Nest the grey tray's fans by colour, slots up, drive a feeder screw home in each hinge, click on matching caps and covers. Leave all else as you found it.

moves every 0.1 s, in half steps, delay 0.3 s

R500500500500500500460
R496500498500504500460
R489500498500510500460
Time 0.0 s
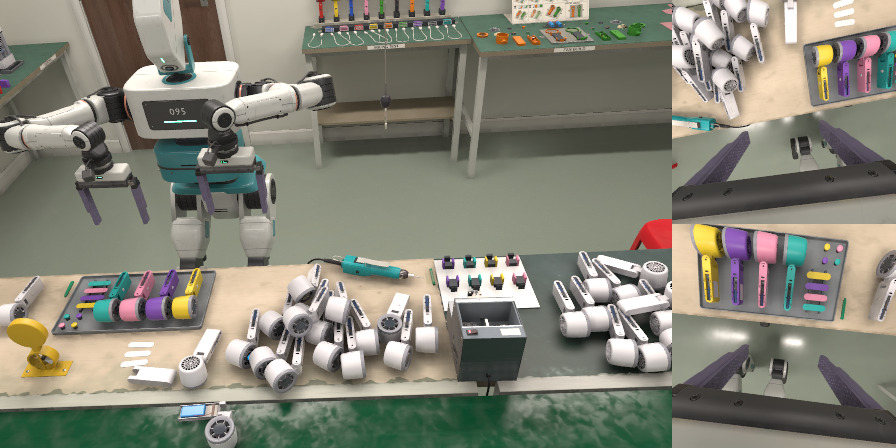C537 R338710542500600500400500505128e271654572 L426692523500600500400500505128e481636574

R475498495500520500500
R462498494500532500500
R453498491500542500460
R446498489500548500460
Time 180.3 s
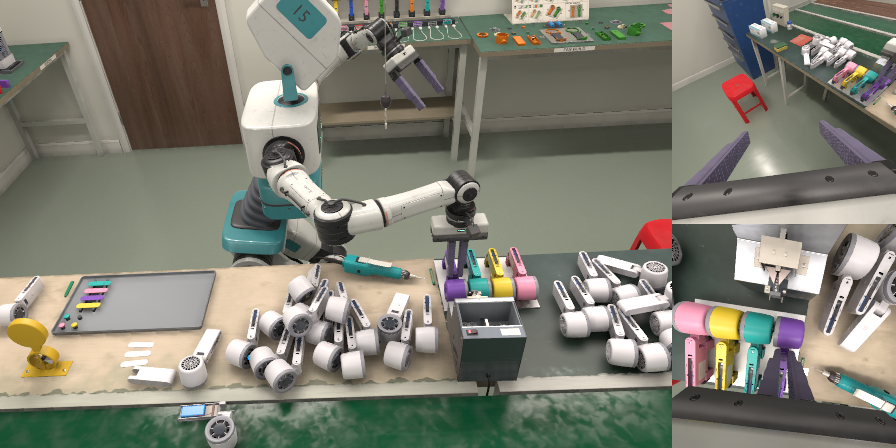C537 R563733498501600500400501500013e490672480 L565675636560570462447500415128e503660726

hold
R500498500
R500488500
R498474501
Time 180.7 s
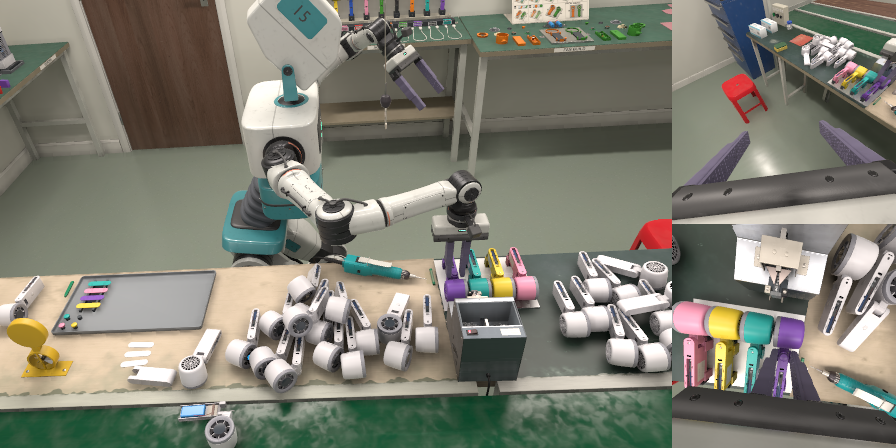C537 R563733498500600500400500500023e491672480 L565675636560570462447500415128e503660725

R496460508
R492454517
R485460535e498484501
R477472547e498484501
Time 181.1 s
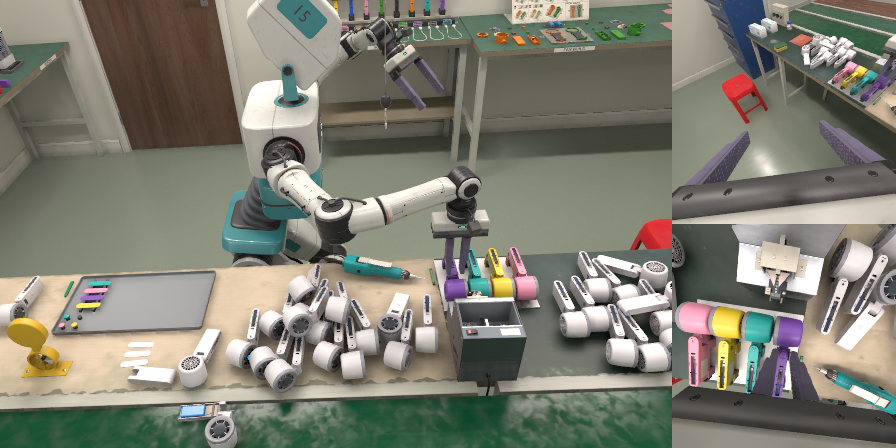C537 R562728499500600500400500500022e490670480 L565675636560570462447500416128e503660725

R479482544
R486488529
R493496515
hold
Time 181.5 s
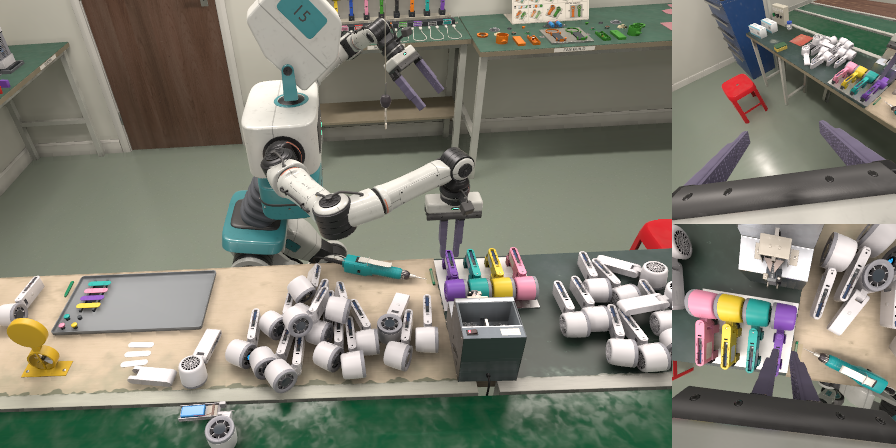C537 R558721507500600499400500500022e490667480 L565675636560570462447500415128e503660725

hold
R500500500
hold
B497500500
B493500500
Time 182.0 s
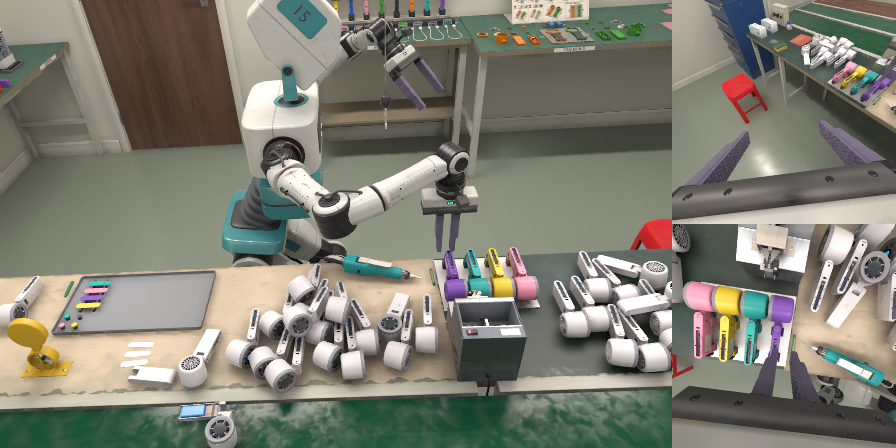C537 R557720509500600500400500500022e490667480 L565675636560570462447500415128e503660725

B488500500
B483500500
B478500499
B474500499
B469500499
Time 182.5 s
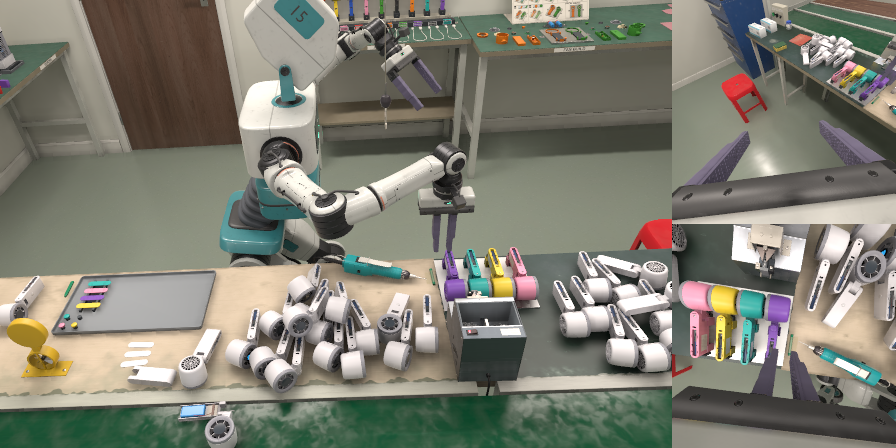C537 R554720509500600500400500500022e485667480 L562675636560570462447500416128e498660725

B465500500
B460500499
B456500499
B452500499
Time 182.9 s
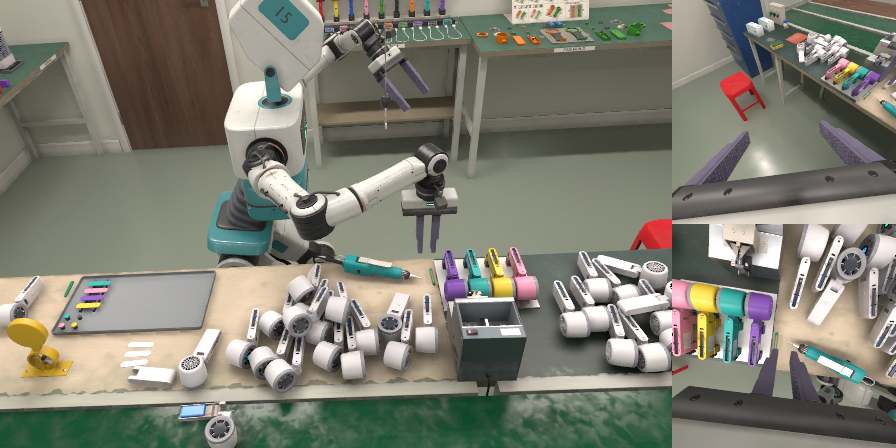C537 R544720509500600500400500500022e476667480 L552675635560571462446500416128e489660725

B449500499
B446500499
B442500499
B439500499
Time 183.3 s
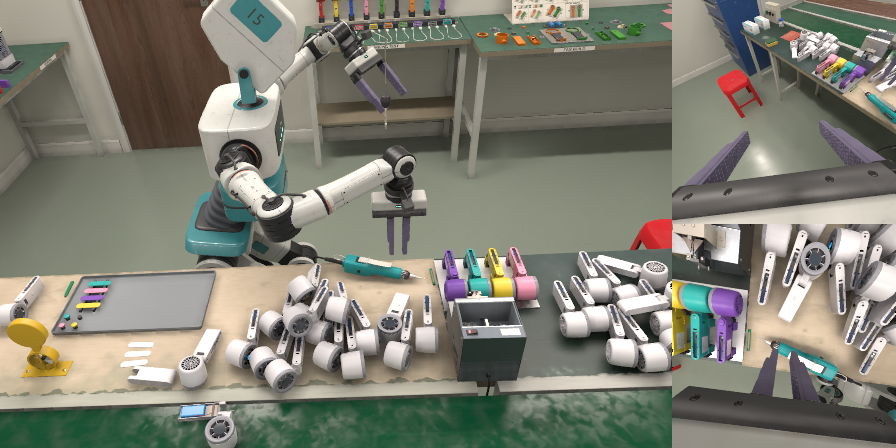C537 R521720508500600500400500500022e451667480 L530675635560570462446500416128e465660725

B436500498
B434500498
B432500499
B430500499
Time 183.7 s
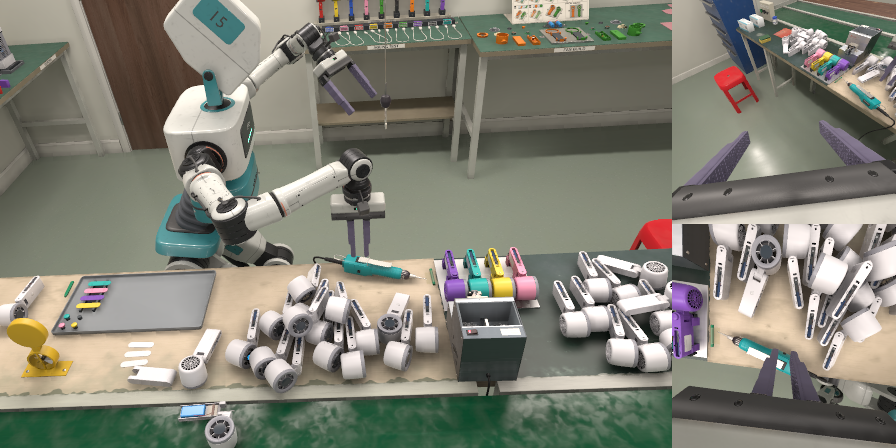C537 R499720508500600500400500501022e431667479 L508675634560570461446500416128e446660725

B428500499
B427500498
B426501498
B425501498
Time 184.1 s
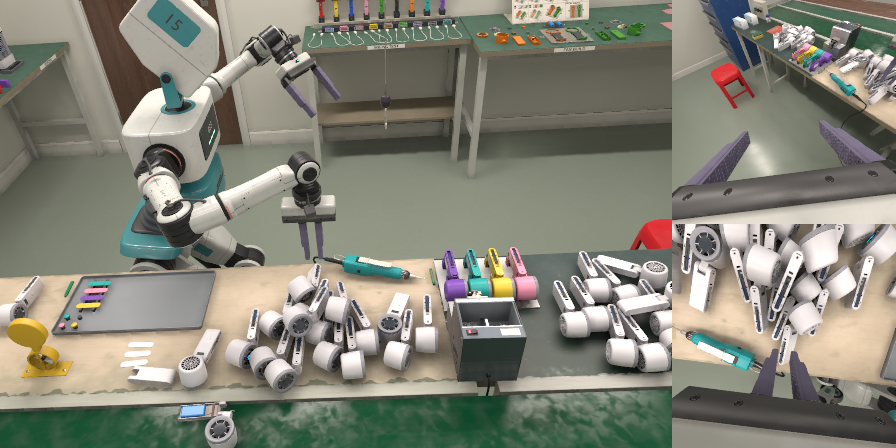C537 R465720508500600500400500501022e393667479 L475675634559570461445500416128e409660724

B425500499
B425500499
B426500498
B426500498
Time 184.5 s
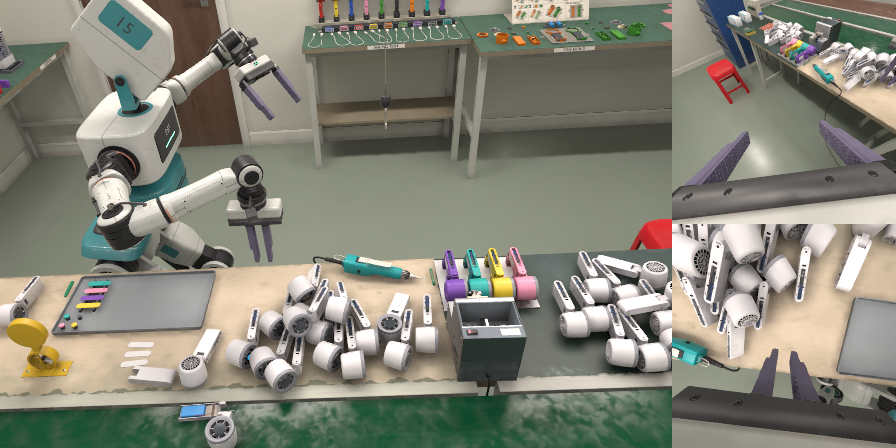C537 R432720507500600500400500502022e359667480 L442675634559570461445500416128e377660725

B427500499
B429500499
B431500498
B432500498
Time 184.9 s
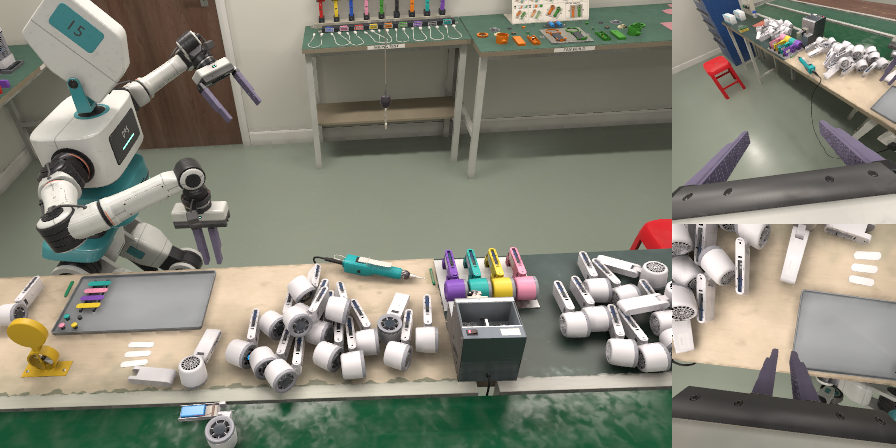C537 R403720507500600500400500502022e335667480 L414675633559570460445500417128e353660725

B434500499
B437500499
B440500499
B443500499
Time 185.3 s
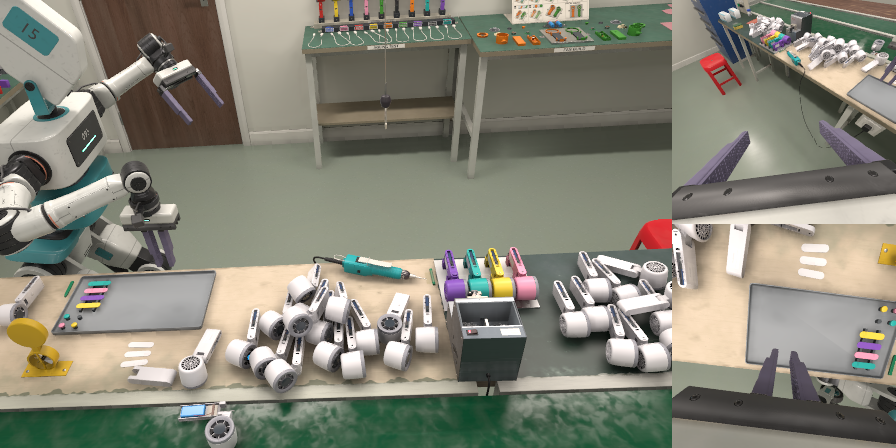C537 R368720507500600500400500503022e296667480 L379675633559570460444500417128e316660725

B447500499
B450500499
B454500499
B458500499
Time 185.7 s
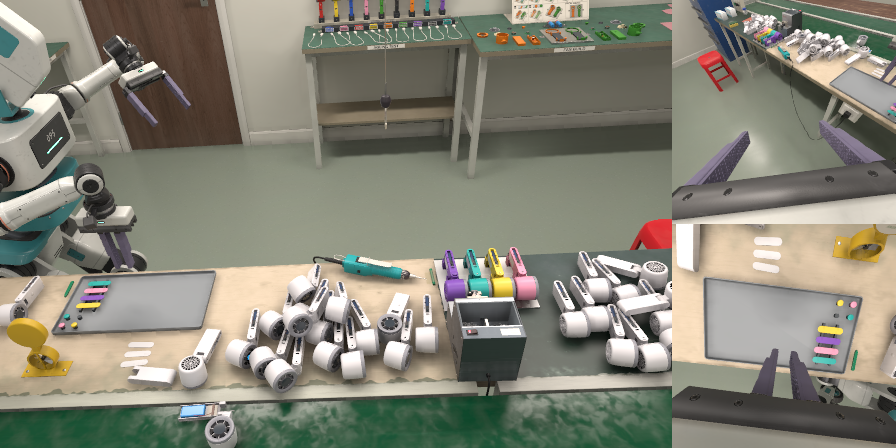C537 R345720507500600500400500503022e276667480 L356675634559570460444500417128e296660725

B462500499
B466500499
B470500499
B475500499
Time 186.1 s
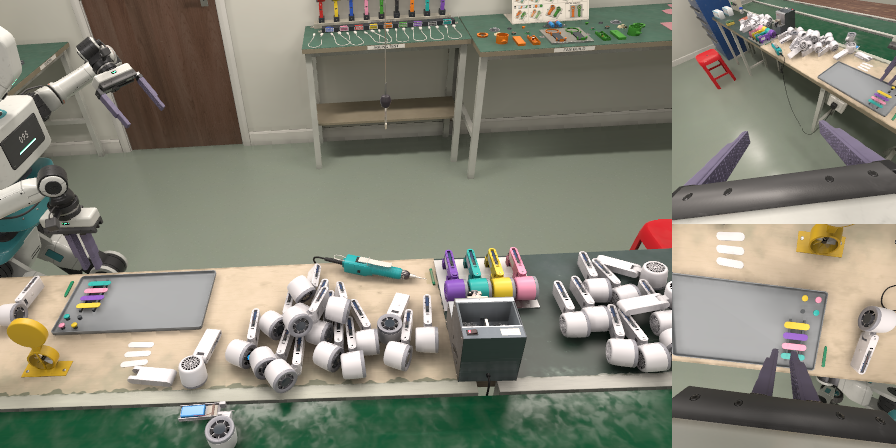C537 R322720508500600500400500503022e251667481 L334675634559570460444500417128e272660726

B480500500
B485500500
B490500500
B495500500
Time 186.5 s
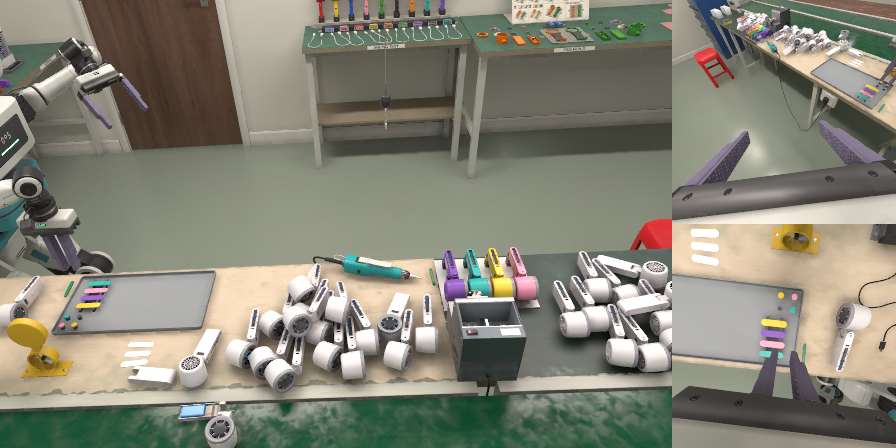C537 R310720508500600500400500504022e242667481 L323675634559570460444500417128e263660726

hold
hold
R501508487
R504518473
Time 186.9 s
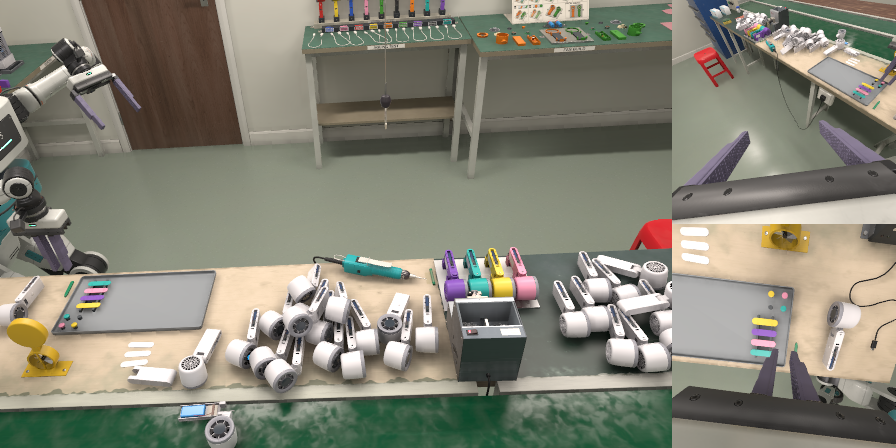C537 R305720508500600500400500504022e237667481 L318675634559570460444500417128e259660726

R505532451500498500500
R507542432500496500500
R508548424500496500500
R508548427
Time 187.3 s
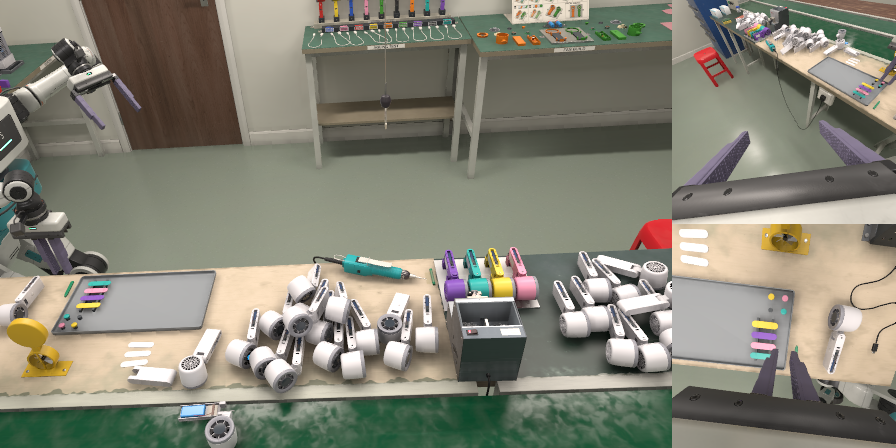C537 R306723504500600500400500503022e236669480 L318675634558570460444500417128e259660726

R508536444499498498500
R505522465499498498500
R503510483
hold
